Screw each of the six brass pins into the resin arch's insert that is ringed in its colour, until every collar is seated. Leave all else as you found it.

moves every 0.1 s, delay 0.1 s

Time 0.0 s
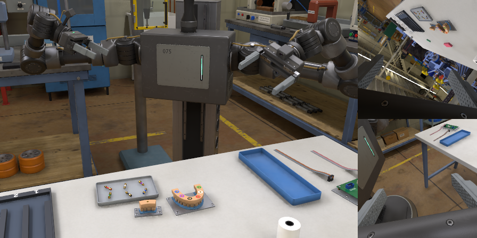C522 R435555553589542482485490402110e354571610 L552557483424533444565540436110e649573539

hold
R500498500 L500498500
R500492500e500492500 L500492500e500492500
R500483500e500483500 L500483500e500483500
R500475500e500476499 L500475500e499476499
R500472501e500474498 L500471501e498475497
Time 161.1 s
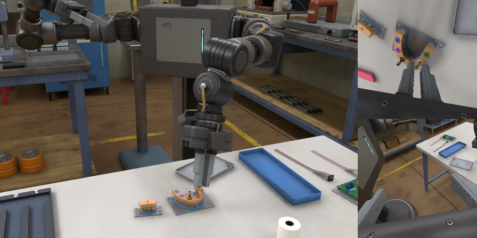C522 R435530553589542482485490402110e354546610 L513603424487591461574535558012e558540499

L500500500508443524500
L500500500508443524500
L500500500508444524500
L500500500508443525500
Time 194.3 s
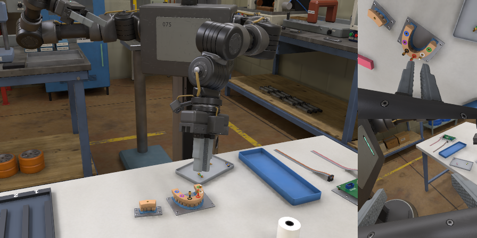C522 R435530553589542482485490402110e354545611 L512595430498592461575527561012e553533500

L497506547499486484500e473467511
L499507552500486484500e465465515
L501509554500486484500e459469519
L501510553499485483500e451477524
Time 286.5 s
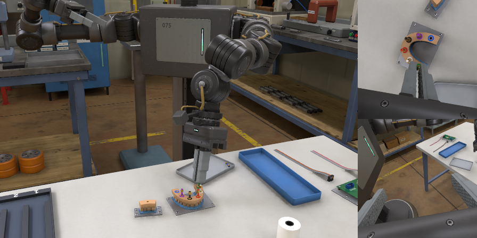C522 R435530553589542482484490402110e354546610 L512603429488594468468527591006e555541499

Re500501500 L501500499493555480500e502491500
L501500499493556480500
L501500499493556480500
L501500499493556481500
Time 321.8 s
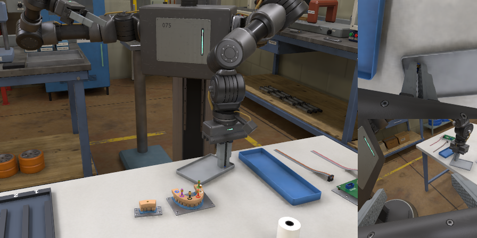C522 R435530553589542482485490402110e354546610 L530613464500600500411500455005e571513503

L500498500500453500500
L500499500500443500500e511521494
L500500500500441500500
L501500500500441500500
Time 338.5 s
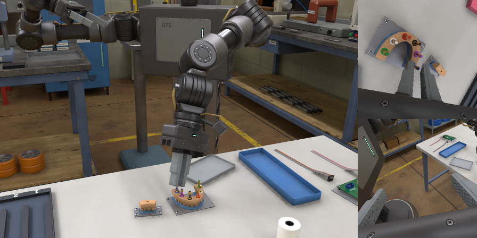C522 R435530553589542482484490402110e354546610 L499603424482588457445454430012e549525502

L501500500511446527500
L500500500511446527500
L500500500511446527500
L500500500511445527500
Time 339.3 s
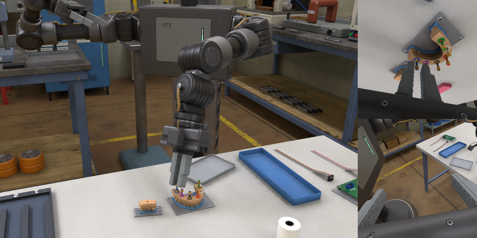C522 R435530553589542482485490402110e354546610 L499603424482588457586493450012e551535500

L500500500511445527500
L500500500511445527500
L500500500511446527500
L500500500511445527500
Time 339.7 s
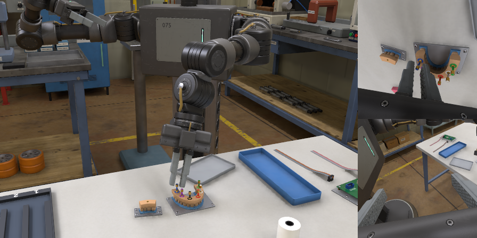C522 R435530553589542482485490402110e354546610 L499603424482588457596526513012e551539500

L500500500511445527500
L500500500512445527500
L500500500511445527500
L500500500511445527500
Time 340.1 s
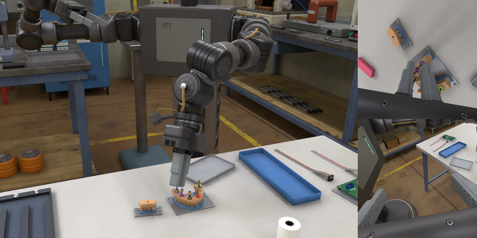C522 R435530553589542482484490402110e354546610 L499603424482588457538547580012e551544500

L500500500511445527500
L500500501511445527500
L500500500511445527500
L500500500511445527500
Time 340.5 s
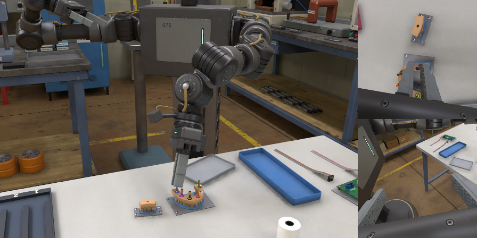C522 R435530553589542482484490402110e354546610 L499603424482588457468537588012e551546500

L500500500511445528500
L500500500511445528500
L501500500511445527500
L501500500512445527500
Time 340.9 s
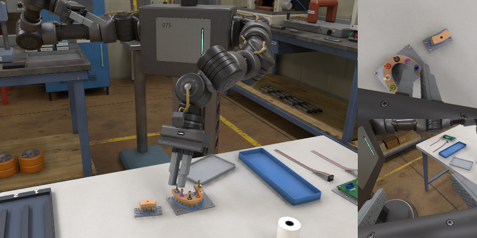C522 R435530553589542482484490402110e354546610 L499603424482588456410503543012e552551501

L500500500511445527500
L500500500511445527500
L499500500511445527500e499512502
L500500500511445527500
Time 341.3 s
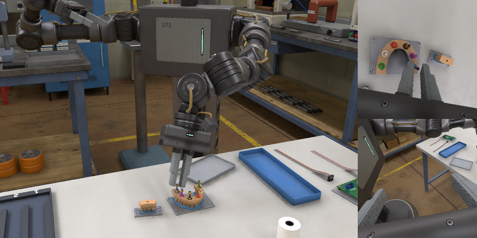C522 R435530553589542482484490402110e354546610 L499603424482588457415464461012e551557501

L499499500510449526497
L500500500507466517500e498518504
L500500500502486507497
L500501500500498500497
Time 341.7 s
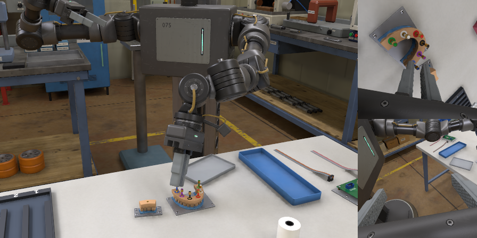C522 R435530553589542482485490402110e354546610 L499603424481588457460453421010e551561502

hold
hold
hold
L500500500500501500497
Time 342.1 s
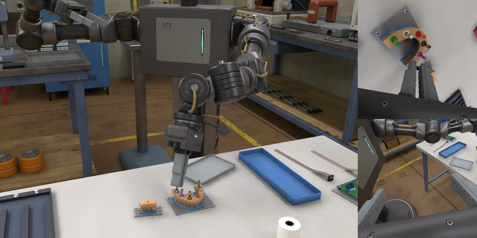C522 R435530553589542482485490402110e354546610 L499603424482588457462453420007e550562503

hold
hold
L500500500496520490506
L500500500491540480500
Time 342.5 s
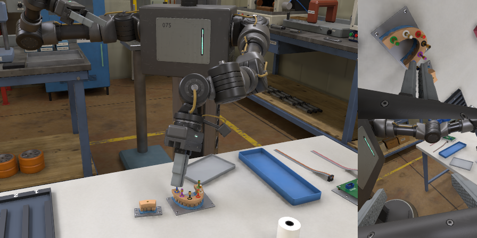C522 R435530553589542482485490402110e354546610 L499603424482588457461453420006e550562503

L500500499489553474500
L500500500489555474500
L500500500489555474500
L500499500489555473500
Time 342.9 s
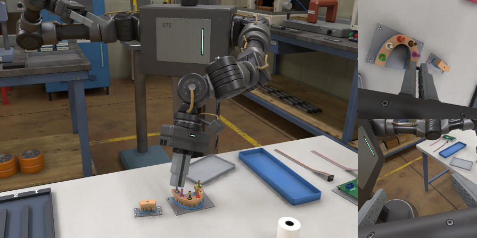C522 R435530553589542482485490402110e354546610 L499604424482588457409468474006e552556501

L500499500489555473500
L500499500489554473500
L500499500489555474506
L500499500489555473500
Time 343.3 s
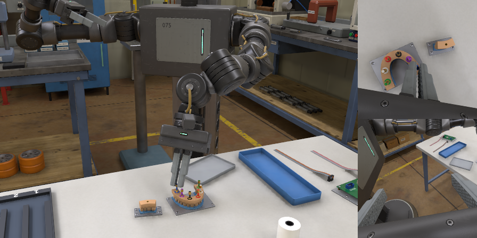C522 R435530553589542482484490402110e354546610 L499604424482588457412504546005e551551501

L500499499488555473500
L500500500488554473500
L500500499488555473500
L500500499488555473500
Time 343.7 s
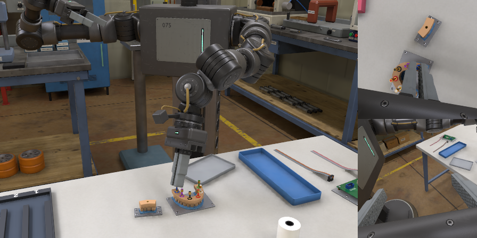C522 R435530553589542482484490402110e354546610 L499603424482588457472537588006e551547500

L500500499488554473500
L500500499488554473500
L500500500489555473500
L500500500489555473500
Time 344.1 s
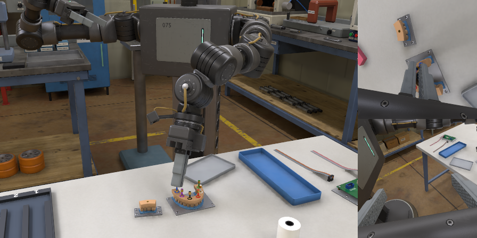C522 R435530553589542482485490402110e354546610 L499604424482588457551546573006e551544500

L500500500489554473500
L500499500488555473500
L500499499488555473500
L500499500489555474500
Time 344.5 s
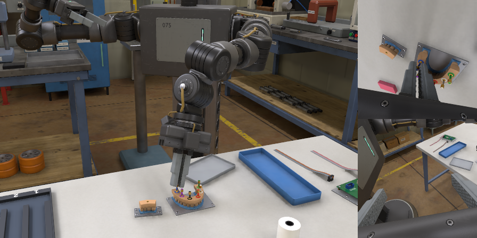C522 R435530553589542482485490402110e354546610 L499604424482588457594528519006e551541500

L500499500489554474500
L500500500489555474500
L500500500489554473500
L500500500489554473500
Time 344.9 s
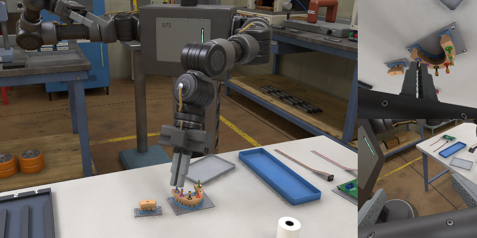C522 R435530553589542482484490402110e354546610 L499604424481588457579488440005e551536500

L500500499488554473500
L500500499488555473500e499485501
L501500499489555473500
L500500500489555473500
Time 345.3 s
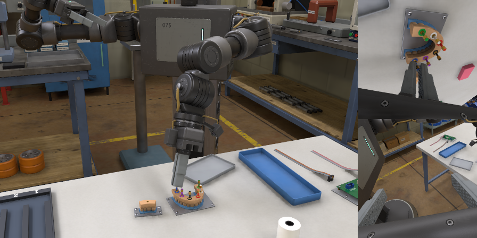C522 R435530553589542482485490402110e354546610 L499603424482588457521461411006e551533501

L500500499488555473500
L500500499488555473500
L500500500488555473500
L500500500489551475510
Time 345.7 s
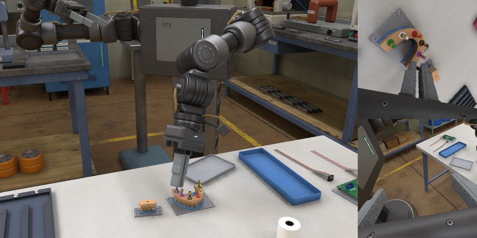C522 R435530553589542482485490402110e354546610 L499604424482588457435456438006e549526502

L500500500493535483506
L500500500497517492500
hold
hold
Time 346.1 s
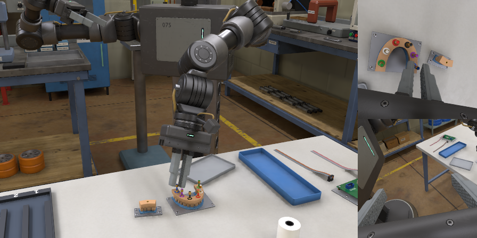C522 R435530553589542482484490402110e354546610 L499604424482588457409468474012e548523503

L500499500500500500500
hold
hold
hold
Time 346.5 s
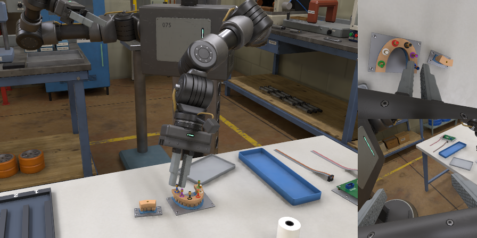C522 R435530553589542482484490402110e354546610 L499603424482588457409468474012e548523503

hold
L500500500504479510500
L500500500508459520500
L501500500511446526500
L501500500511445527500
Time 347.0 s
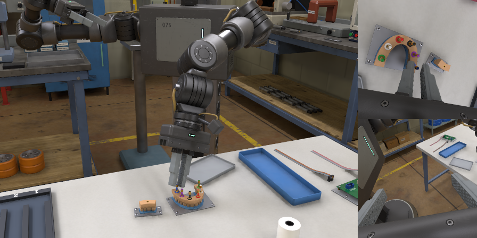C522 R435530553589542482484490402110e354546610 L499603424482588456429458444012e549526502

L501500500511445527500
L500501500511445527500
L500500500511444528500
L500500500511445527500
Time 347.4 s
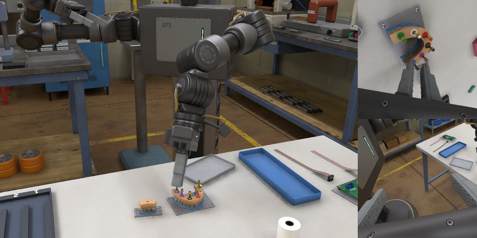C522 R435530553589542482484490402110e354546610 L499604424482588457502456410012e551531501

L501500500511445527500
L500500500511446527500
L500500500511445527500
L500500500511445527500
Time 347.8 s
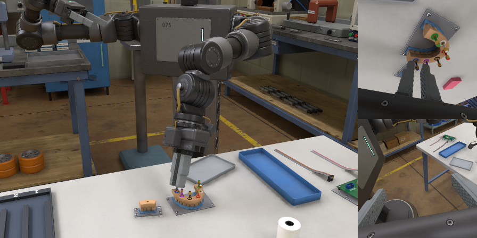C522 R435530553589542482484490402110e354546610 L499604424482588456575483435012e552536500

L500501501512446527500
L500500500511446527500
L500500500511445527500
L500499500511445527500
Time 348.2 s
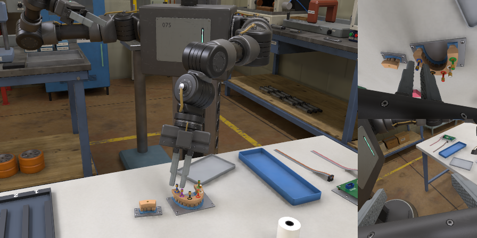C522 R435530553589542482485490402110e354546610 L499604424482588457598522503012e552540500

L500500500511445527500
L500500500511445527500
L500501500512445527500
L500500500511445527500
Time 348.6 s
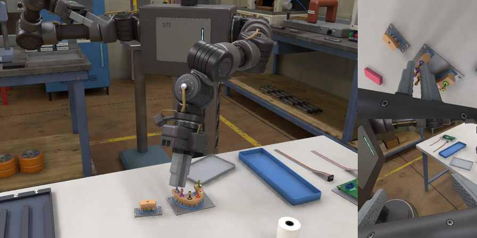C522 R435530553589542482485490402110e354546610 L499604424482588456556546569012e551544500

L500500500511445527500
L500500500511445527500
L500500500512445527500
L500500500511445527500
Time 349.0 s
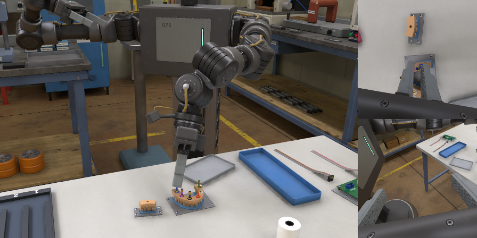C522 R435530553589542482485490402110e354546610 L499604424482588457478539589012e551548500

L500500500511445527500
L501500500511445527500
L500499500511445528500
L500500500511445527500
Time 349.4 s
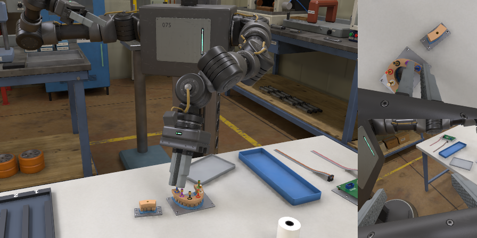C522 R435530553589542482484490402110e354546610 L499604424482588457414507551012e551552501

L500500500511445527500e500509501
L500500500511445527500
L500500500511445527500
L500500501511449526497
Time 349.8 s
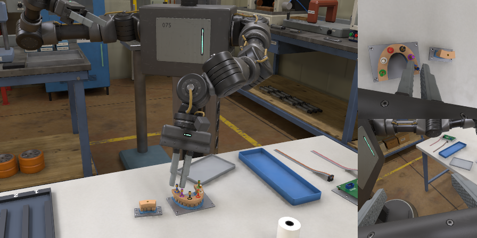C522 R435530553589542482484490402110e354546610 L499604424482588457404475489012e551555501

L500500500507466517497
L500500500502486507497
L500500500500498500497
hold
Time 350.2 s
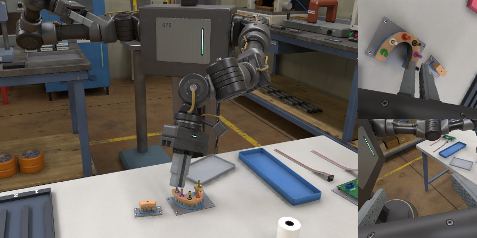C522 R435530553589542482485490402110e354546610 L499604424482588457429458444007e551559502

hold
hold
L500500500500501500497
hold
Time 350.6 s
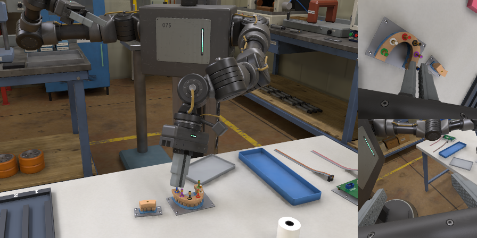C522 R435530553589542482485490402110e354546610 L499604424482588457428458444007e551558502

hold
L500500500495520491500
L500500500491540481500
L500500500489553474500
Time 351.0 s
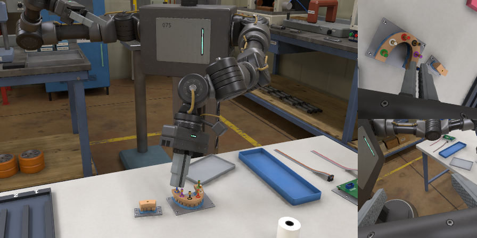C522 R435530553589542482485490402110e354546610 L499604424482588457418462458006e552557502

L500500500489555473506
L500500500489555473500
L500500500489555473506
L500499500489554473500
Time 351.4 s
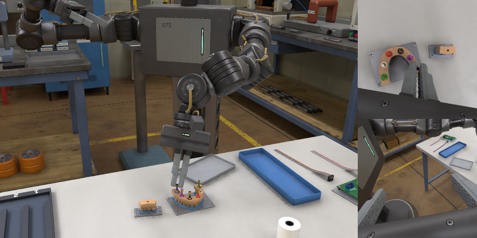C522 R435530553589542482484490402110e354546610 L499604424482588457405495530005e552552501

L500499500489555473500
L500499500489554473500
L501499500488555473500
L500499500488555473500
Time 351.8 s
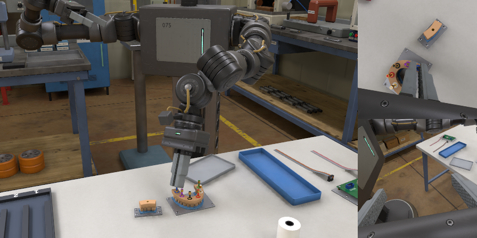C522 R435530553589542482484490402110e354546610 L499604424482588457453531583006e551548500

L500499500488554473500
L500499500489554473500
L500499500489555473500
L500499500489555473500
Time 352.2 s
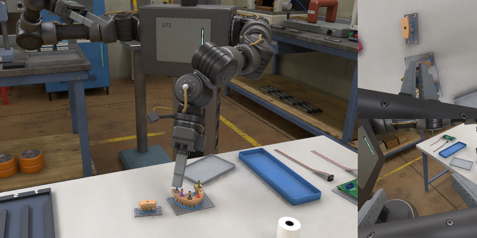C522 R435530553589542482485490402110e354546610 L499604424482589457532547582006e551544500

L500499500488555473500
L500499500488555474500
L500499500488555474500
L500499500489554474500
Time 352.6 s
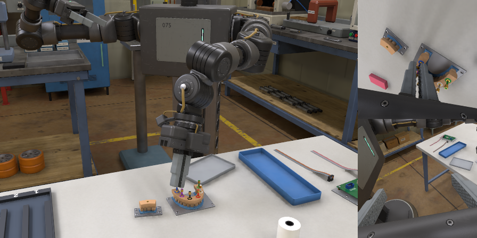C522 R435530553589542482485490402110e354546610 L499604424482588457586535537006e551542500

L500500500489555473500
L500500500489555473500e499485501
L500500500488555473500
L500500500488554473506
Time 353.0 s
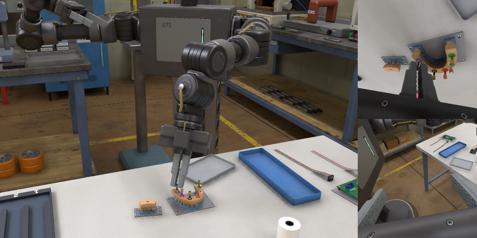C522 R435530553589542482484490402110e354546610 L499604424482588457589497455005e551536500

L501500500489554473500
L500499500489554473500
L500499499489554473500
L500499499488555473500
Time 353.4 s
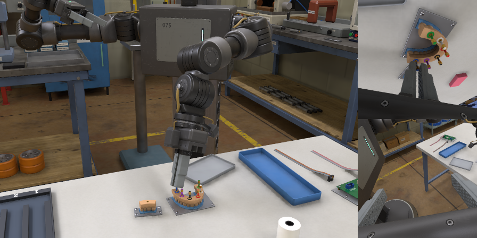C522 R435530553589542482484490402110e354546610 L499604424482588457540467415006e551533501

L500499500489555473500
L500499500488555473506
L500499500489554474500
L500499500489554474500
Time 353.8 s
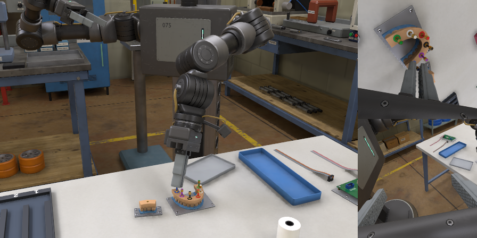C522 R435530553589542482485490402110e354546610 L499604424482588457452454426006e549526502

L500500500489552475510
L500500500492536483506
L500500500497517492500
L501500500499504498500
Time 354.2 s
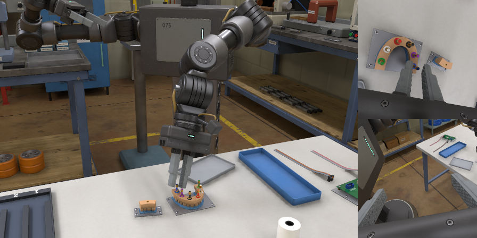C522 R435530553589542482485490402110e354546610 L499604424481588457410467471016e548523503

hold
hold
hold
hold
hold
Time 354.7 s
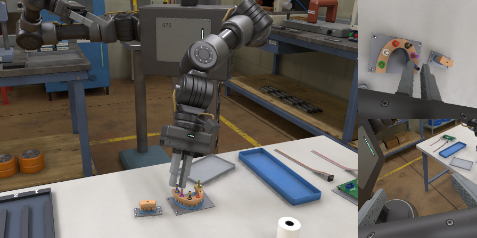C522 R435530553589542482484490402110e354546610 L499604424481588456409468474012e548522503

L500499500505480510500
L500498500509459520500
L500497500511446526500
L500497500511445527500
